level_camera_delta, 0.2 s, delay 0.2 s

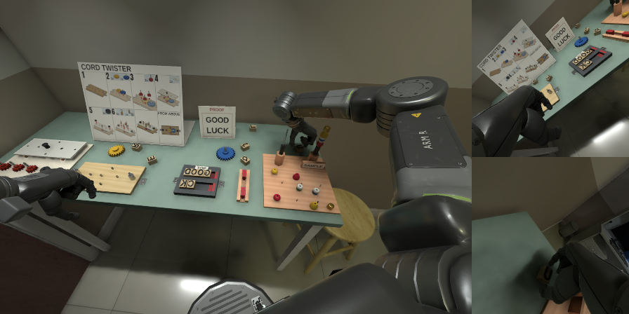R 274 498 540, 2 99 -11, 98 0 21, 27, tips 15 17 124, 15 76 125, 7 44 74, -10 40 66, -22 39 59. L -360 382 203, 0 100 0, -15 0 -99, 24, tips 16 -20 124, 16 -73 125, 6 -43 74, -10 -40 66, -21 -39 59. Base. Head -20 45. Camera 526, 1 73 69, 100 -1 0

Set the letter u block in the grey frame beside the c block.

R500502500500500500486t500511500i500490500m500500500r500500500l500500500 L500500500500500500501t500500500i500500500m500500500r500500500l500500500 B500500500 E501500
